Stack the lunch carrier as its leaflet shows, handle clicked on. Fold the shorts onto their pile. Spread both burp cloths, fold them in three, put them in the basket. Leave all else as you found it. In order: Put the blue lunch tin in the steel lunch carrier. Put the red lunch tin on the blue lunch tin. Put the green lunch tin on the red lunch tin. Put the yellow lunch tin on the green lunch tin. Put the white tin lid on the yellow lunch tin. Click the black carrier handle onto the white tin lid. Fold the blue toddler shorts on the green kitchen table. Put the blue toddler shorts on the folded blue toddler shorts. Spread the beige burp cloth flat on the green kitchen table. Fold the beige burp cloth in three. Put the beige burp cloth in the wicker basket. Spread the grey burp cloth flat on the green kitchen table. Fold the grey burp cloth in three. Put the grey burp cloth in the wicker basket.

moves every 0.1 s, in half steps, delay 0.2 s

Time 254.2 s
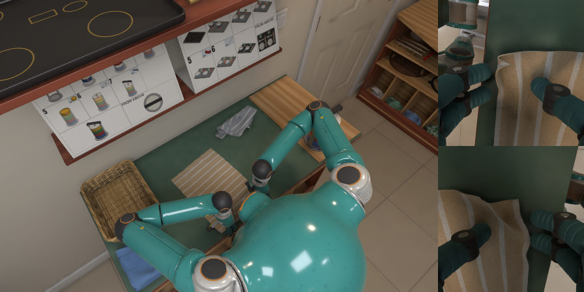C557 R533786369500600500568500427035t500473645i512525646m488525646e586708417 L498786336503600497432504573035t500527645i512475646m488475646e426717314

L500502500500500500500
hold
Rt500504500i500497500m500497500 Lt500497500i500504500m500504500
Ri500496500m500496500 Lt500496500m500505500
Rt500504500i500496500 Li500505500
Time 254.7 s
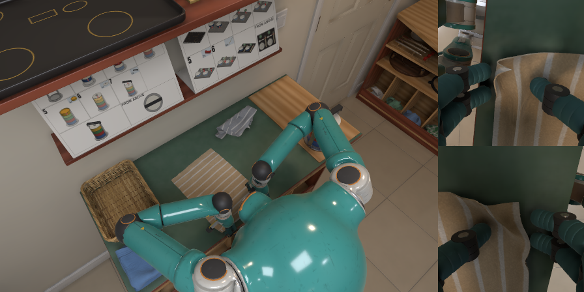C557 R533787369500600500568500427034t500474645i512525646m488525646e586708417 L498786336502600498432503573033t500526645i512475646m488475646e426717313

Rt500504500i500496500m500496500 Lt500496500i500505500m500505500
Rt500504500i500496500m500496500 Lt500495500i500505500m500505500
Rt500504500i500496500 L503502497i500505500m500505500
Rt500504500i500496500m500496500 Lt500501500i500505500m500505500
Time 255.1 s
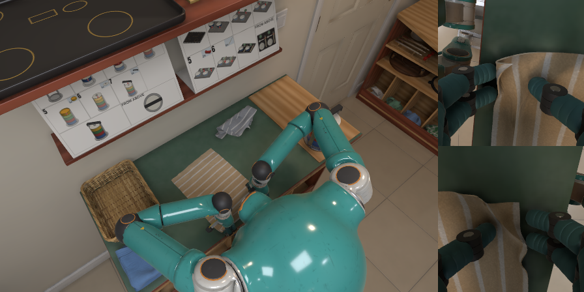C557 R533787369500600500569500427024t500479645i512520646m488520646e586708417 L497786337502600498432503573025t500524646i512481646m488481646e426717313

Rt500504500i500496500m500496500 Lt500501500i500505500m500505500
Rt500504500i500496500 Li500505500m500505500
Rt500504500i500496500m500496500 Li500505500m500505500
Rt500504500i500496500m500496500 Li500505500m500505500
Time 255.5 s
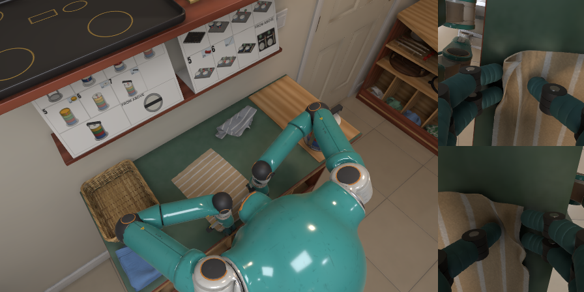C557 R533787369500600500568500427015t500484645i512516646m488516646e586708417 L498786336502600498432503573020t500524646i512486647m488487647e427717314

Rt500504500i500496500 Li500505500m500505500
Rt500505500i500496500m500496500 Li500505500m500505500
Rt500505500i500496500m500496500 Li500506500m500505500
Rt500505500i500496500m500496500 Li500506500m500505500
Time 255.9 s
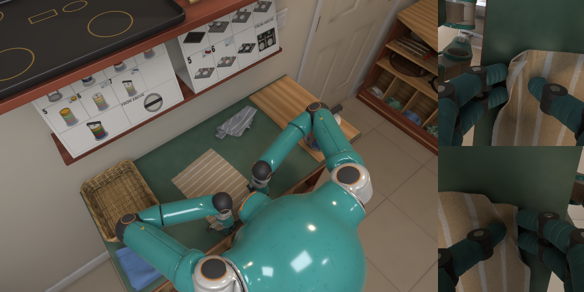C557 R533787369500600500569500427007t500488646i512511646m488512646e586708417 L498786336502600498432503573016t500524646i512490647m488492647e427717314

Rt500505500i500495500m500496500 Li500506499m500505500
Rt500505500i500495500m500496500 Li500507499m500505500
Rt500506499i500495500m500495500 Lt500488496i500509496m500508496
Rt500502499i500495500m500495500 Lt500476490i500516491m500516491
